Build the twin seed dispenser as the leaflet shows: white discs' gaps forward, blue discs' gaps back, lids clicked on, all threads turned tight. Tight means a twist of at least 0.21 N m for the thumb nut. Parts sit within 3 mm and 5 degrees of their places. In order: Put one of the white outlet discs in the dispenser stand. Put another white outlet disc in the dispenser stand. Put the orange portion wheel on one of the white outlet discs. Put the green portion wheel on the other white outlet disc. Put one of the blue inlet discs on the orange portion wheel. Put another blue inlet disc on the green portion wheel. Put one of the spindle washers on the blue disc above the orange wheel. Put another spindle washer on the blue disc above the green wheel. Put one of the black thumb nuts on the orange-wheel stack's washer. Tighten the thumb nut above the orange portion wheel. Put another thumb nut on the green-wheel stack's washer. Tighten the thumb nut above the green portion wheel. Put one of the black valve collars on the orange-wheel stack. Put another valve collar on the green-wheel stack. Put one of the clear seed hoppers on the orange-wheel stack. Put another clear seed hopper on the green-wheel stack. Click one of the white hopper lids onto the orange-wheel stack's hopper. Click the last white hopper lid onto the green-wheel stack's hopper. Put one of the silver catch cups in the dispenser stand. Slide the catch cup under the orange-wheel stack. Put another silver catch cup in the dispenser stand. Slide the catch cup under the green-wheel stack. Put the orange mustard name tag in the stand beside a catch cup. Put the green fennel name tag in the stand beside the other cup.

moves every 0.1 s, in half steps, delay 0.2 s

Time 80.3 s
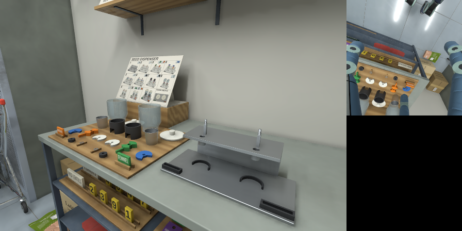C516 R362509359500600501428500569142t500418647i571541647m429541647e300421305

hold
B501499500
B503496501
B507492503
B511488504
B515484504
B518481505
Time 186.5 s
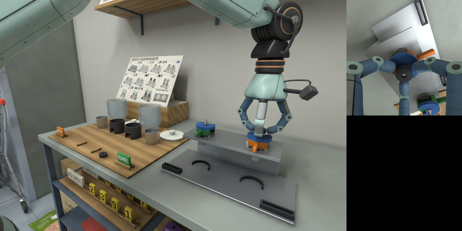C516 R554542356500600501400500500032t500475633i521512633m479512632e473458330

Rt500506500i496498500m504498500
hold
Ri495498500m504498500
Rt500499500i495497500m504497500
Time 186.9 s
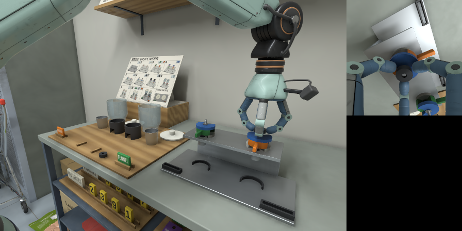C516 R554542356500600501400500500028t500478633i519511633m481511633e473458330

Rt500499499i499500499m501499499
Rt500503497i495497496m505497496
Rt500508495i491495493m510495493
Rt500510495i488493492m512493492
R500498500500526500500
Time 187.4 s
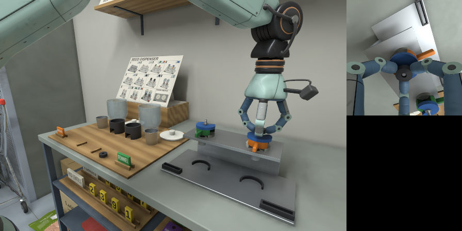C516 R554542356500600501400500500024t500479632i517510633m483509632e473458330

R500498500500572500500
R500498500500606500500t500507496
R500498500500616500500
R500498500500618500500i488495493
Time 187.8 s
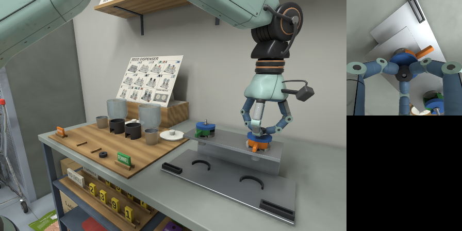C516 R554542356500600501403500524021t500481632i516508632m484510632e473458330

R500498500500618500500
R500498500500618500500
R500500500500618500500
R500500500502618501500
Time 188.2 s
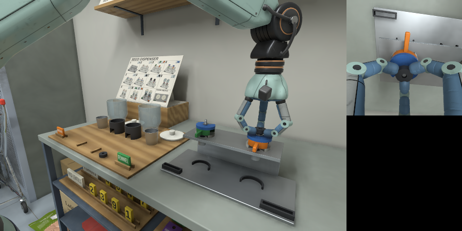C516 R554542356501600501456500590021t500481632i516508632m484510632e473458330

R500498500502618501500
R500498500500618500500
R500500500500618500500
R500500500500618500500
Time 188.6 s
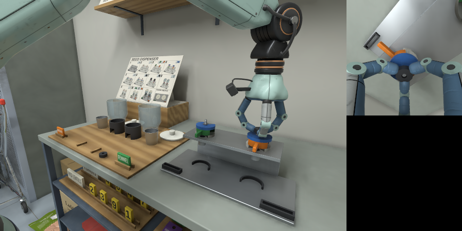C516 R553542356501600501542499591021t500481632i516508632m484510632e473458330

R500498500502618501500
R500498500502618501500
R501500498500620500500
R500500500500620500500i488496492m510492492
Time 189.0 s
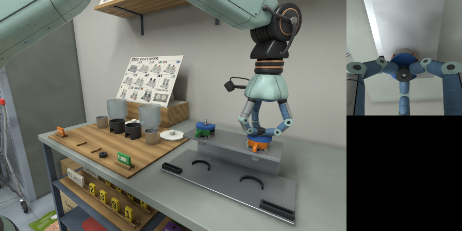C516 R554542356500600501597499526021t500481632i516508632m484510632e473459330

R500498500500618500500
R500498500500616500500
R500498500500618500500
R498498499500618500500
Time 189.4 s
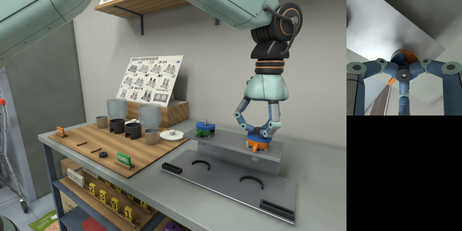C516 R554542356500600501581500441021t500481632i516508632m484509632e473459330

R498498499500618500500
R500498500500618500500
R500498500500620500500
R500498500500618500500
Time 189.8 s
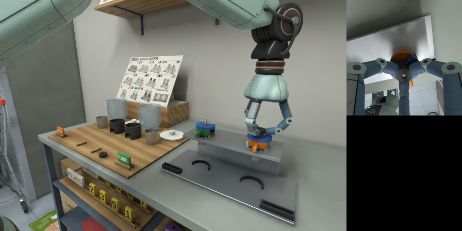C516 R554542356500600501506501400021t500481632i516509632m484509632e473459330

R500500500500618500500
R499498502500592500500
R499498502498546499500
hold
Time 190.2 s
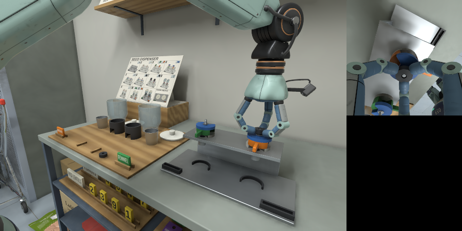C516 R554542356500600501427501432021t500481632i516509631m484509632e473459330

Rt500506497i490497494m509493493
Ri489496494m510492493
Rt500503499i494498497m505496497
Rt500500499i499500500m501500500
Rt500498500i502501500m498501500
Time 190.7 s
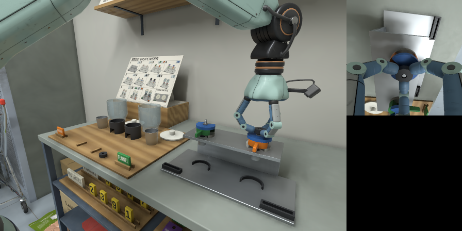C516 R554542356501600501415501448021t500481632i516509632m484509632e473458330

R500500500t500496499i503502499m497502499
Rm497501499
Rt500498500
Ri502501500
Rt500499501i502501501m499501501
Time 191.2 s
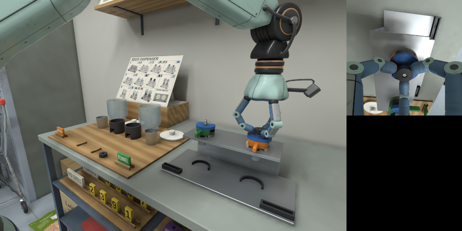C516 R554542356501600501415501448028t500477632i519511632m481511631e473458330

R500500500500474500500m499501501
R500500500500428500500
R500500500500394500500
R500500500500384500500
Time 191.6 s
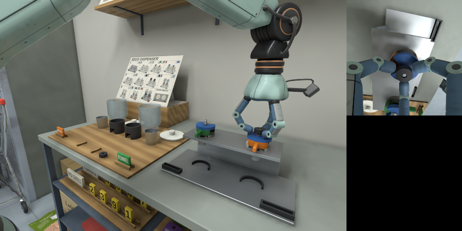C516 R554542356501600501423501436032t500476632i521512632m479512632e473459330

R500500500500382500500
R500500500500382500500
R500500500500384500500
R500500500500380500500
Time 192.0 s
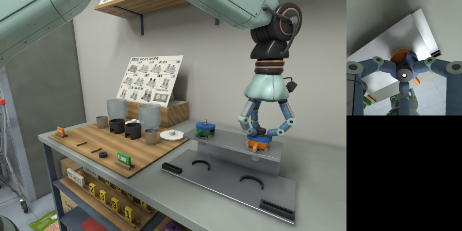C516 R554542356501600501499501400032t500476632i521512632m479512632e473458330

R500500500500382500500
R500500500500384500500
R500500500500382500500
R500500500500382500500
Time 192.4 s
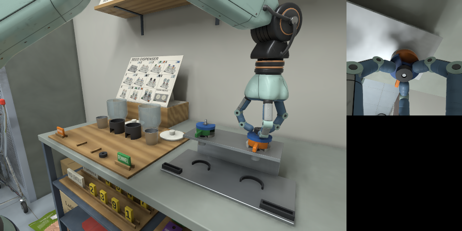C516 R554542356501600501577500436032t500476632i521512632m479512632e473458330

R500500500500382500500
R500500500500382500500
R500500500498382499500
R500500500498384499500
